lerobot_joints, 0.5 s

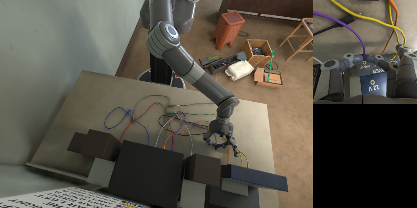R joints -7 86 55 80 72 -59 -139, 672 451 46, 56 16 -81, 0 98 20, 4, tips 0 -17 159, 30 95 177, 0 10 161, -30 94 176. Torso joints 897. Base. Camera 876 158 863, -42 -10 -90, -22 98 0
{"j1.pos": -7.5, "j2.pos": 86.5, "j3.pos": 54.6, "j4.pos": 80.4, "j5.pos": 72.0, "j6.pos": -58.8, "j7.pos": -139.5, "grip.pos": 3, "thumb_x.pos": 0.0, "thumb_y.pos": -16.9, "thumb_z.pos": 158.6, "index_x.pos": 30.3, "index_y.pos": 94.6, "index_z.pos": 176.5, "middle_x.pos": 0.0, "middle_y.pos": 10.3, "middle_z.pos": 161.2, "ring_x.pos": -30.3, "ring_y.pos": 94.5, "ring_z.pos": 176.2, "t1.pos": 897.2, "forward.pos": 0.0, "left.pos": 0.0, "turn_left.pos": 0.0}

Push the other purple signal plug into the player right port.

{"j1.pos": -8.3, "j2.pos": 89.9, "j3.pos": 54.8, "j4.pos": 73.2, "j5.pos": 71.2, "j6.pos": -54.6, "j7.pos": -145.4, "grip.pos": 0, "thumb_x.pos": 0.0, "thumb_y.pos": -6.5, "thumb_z.pos": 152.6, "index_x.pos": 30.3, "index_y.pos": 92.6, "index_z.pos": 177.0, "middle_x.pos": 0.0, "middle_y.pos": -7.3, "middle_z.pos": 150.7, "ring_x.pos": -30.3, "ring_y.pos": 92.5, "ring_z.pos": 177.1, "t1.pos": 898.2, "forward.pos": 0.0, "left.pos": 0.0, "turn_left.pos": 0.0}
